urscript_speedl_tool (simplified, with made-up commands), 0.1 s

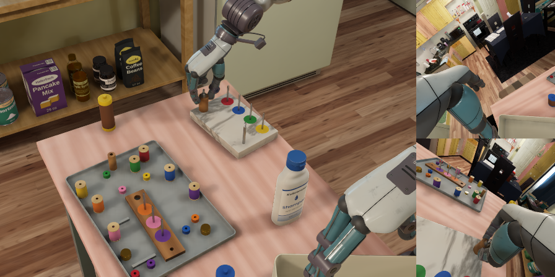R 2 927 1172, -3 100 -1, -89 -3 -46, 10, tips 22 37 153, 24 79 156, 9 55 79. L 203 555 396, 0 100 0, 88 0 47, 119, tips 22 14 152, 30 -130 154, 6 -130 154. Base. Camera 1886, 1 68 73, 100 -2 0

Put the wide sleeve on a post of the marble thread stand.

right: speedl(in_tool([0.000, 0.000, 0.000, 0.00, 0.00, 0.00]), a=5)
right: rq_move(255)
right: set_thumb([-0.004, -0.025, 0.010])
right: set_index([-0.003, 0.030, 0.005])
right: set_middle([0.000, 0.000, 0.000])
left: speedl(in_tool([0.000, 0.000, 0.000, 0.00, 0.00, 0.00]), a=5)
left: rq_move(0)
left: set_thumb([0.000, 0.000, 0.000])
left: set_index([0.000, 0.000, 0.000])
left: set_middle([0.000, 0.000, 0.000])
set_base([0.000, 0.000, 0.00])
